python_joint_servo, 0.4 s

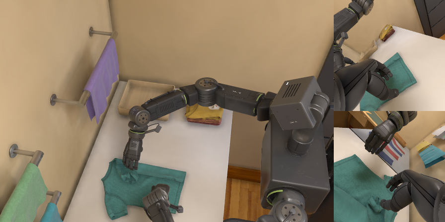R joints 79 25 -80 68 106 -64 -53, 592 -41 927, 4 0 -100, 3 100 0, 30, tips 13 18 104, 18 61 105, 3 61 105, -11 61 102, -23 63 91. L joints 94 48 -109 110 109 -42 -37, 453 91 907, 0 0 -100, -7 100 0, 32, tips 13 -17 105, 18 -62 105, 4 -61 105, -10 -62 102, -23 -63 91. Torso joints 697. Base. Camera 322 707 2121, 13 -65 -75, -98 -19 0
right.servo_j([1.379, 0.436, -1.401, 1.191, 1.847, -1.123, -0.918])
right.gripper.move(0.030)
right.move_thumb(0.013, 0.018, 0.104)
right.move_index(0.018, 0.061, 0.105)
right.move_middle(0.003, 0.061, 0.105)
right.move_ring(-0.011, 0.061, 0.102)
right.move_little(-0.023, 0.063, 0.091)
left.servo_j([1.646, 0.840, -1.898, 1.915, 1.904, -0.731, -0.639])
left.gripper.move(0.032)
left.move_thumb(0.013, -0.017, 0.105)
left.move_index(0.018, -0.062, 0.105)
left.move_middle(0.004, -0.061, 0.105)
left.move_ring(-0.010, -0.062, 0.102)
left.move_little(-0.023, -0.063, 0.091)
torso.move(0.697)
base.move(0.000, 0.000, 0.000)

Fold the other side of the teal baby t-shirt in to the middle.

right.servo_j([1.380, 0.438, -1.401, 1.192, 1.852, -1.133, -0.915])
right.move_index(0.017, 0.062, 0.105)
right.move_little(-0.024, 0.062, 0.092)
left.servo_j([1.642, 0.866, -1.884, 1.898, 1.931, -0.758, -0.682])
left.move_little(-0.024, -0.064, 0.092)
